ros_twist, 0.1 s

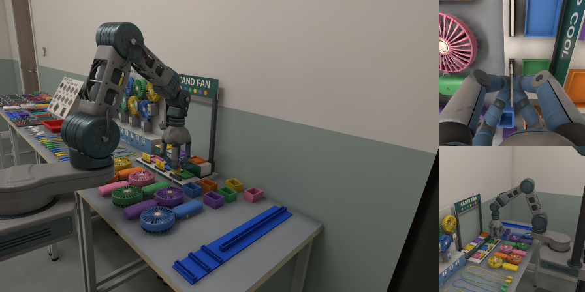R 550 47 73, -1 0 -100, 74 -67 0, 3, tips 0 -11 155, 10 0 156, 0 11 156, -11 0 155. Base. Camera -7 -760 464, 67 68 -30, 73 -68 7

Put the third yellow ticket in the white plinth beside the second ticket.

twist: {linear: {x: 0.002, y: -0.002, z: -0.005}, angular: {x: 0.00, y: 0.00, z: 0.00}}
gripper: {position: 0.000}
thumb: {thumb_x: 0.000, thumb_y: 0.000, thumb_z: 0.000}
index: {index_x: 0.000, index_y: 0.000, index_z: 0.000}
middle: {middle_x: 0.000, middle_y: 0.000, middle_z: 0.000}
ring: {ring_x: 0.000, ring_y: 0.000, ring_z: 0.000}
cmd_vel: {linear: {x: 0.000, y: 0.000}, angular: {z: 0.00}}
